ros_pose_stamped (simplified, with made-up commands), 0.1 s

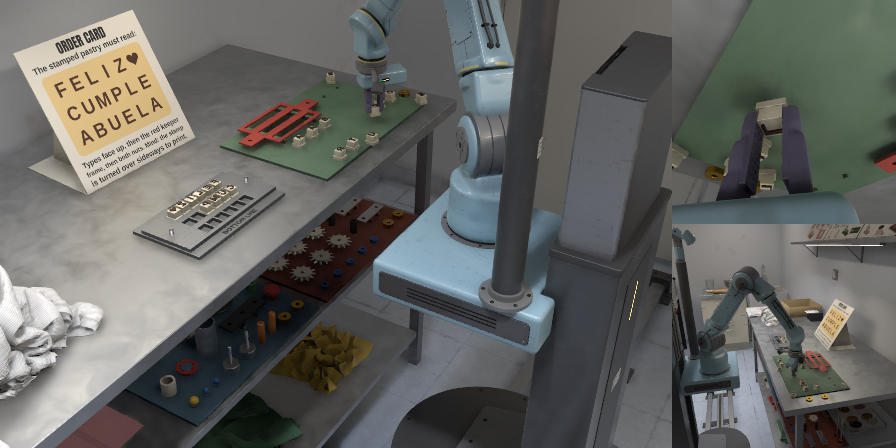R 450 -230 894, 0 1 -100, 61 79 1, 17. Base. Camera -457 1304 1739, 46 -70 -55, -84 -54 -1
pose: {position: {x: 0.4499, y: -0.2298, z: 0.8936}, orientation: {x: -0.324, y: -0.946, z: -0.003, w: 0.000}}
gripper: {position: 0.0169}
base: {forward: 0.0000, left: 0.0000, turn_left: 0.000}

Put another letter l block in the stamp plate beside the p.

pose: {position: {x: 0.4517, y: -0.2217, z: 0.9152}, orientation: {x: -0.332, y: -0.943, z: -0.003, w: 0.000}}
gripper: {position: 0.0100}
